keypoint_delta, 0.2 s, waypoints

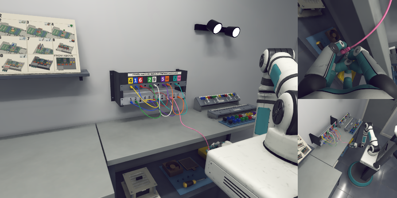R 361 518 779, -55 41 73, 78 -5 62, 16, tips 0 -16 150, -14 4 114, 6 13 149, -9 16 152, 21 7 89. Base. Camera 1308, 0 27 96, 100 -2 0

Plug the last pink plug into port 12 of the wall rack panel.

R500500500503500503496500497t500505497i495502493m500500500r500499500l500499504 B500500500
